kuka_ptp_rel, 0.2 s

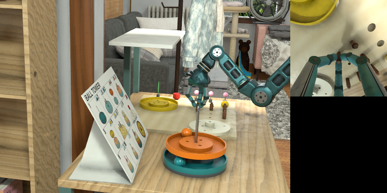R joints 16 29 104 22 -98 155, 544 -89 55, 0 0 -100, -94 -33 0, 11, tips 0 -13 152, 12 7 152, -13 7 152. Torso joints 557. Base. Camera 431 1729 585, 18 -95 -27, -98 -20 3

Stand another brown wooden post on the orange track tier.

PTP_REL {A1 -0.51, A2 1.53, A3 1.09, A4 0.62, A5 -2.63, A6 0.54}
GRIP(0.0)
SET_thumb({thumb_x 0.0, thumb_y -1.8, thumb_z 0.9})
SET_index({index_x 3.0, index_y 0.9, index_z 1.6})
SET_middle({middle_x -3.0, middle_y 1.9, middle_z 1.7})
